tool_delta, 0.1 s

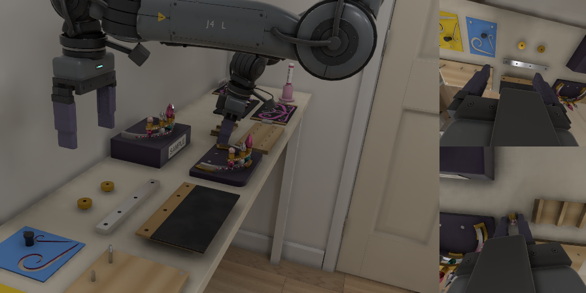R 41 411 1050, -23 97 2, 7 0 100, 24. L -197 256 648, 0 100 0, 33 0 94, 94. Base. Camera 1247, 3 38 92, 100 -8 0

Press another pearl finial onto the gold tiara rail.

R500500501500500500476 L500500500
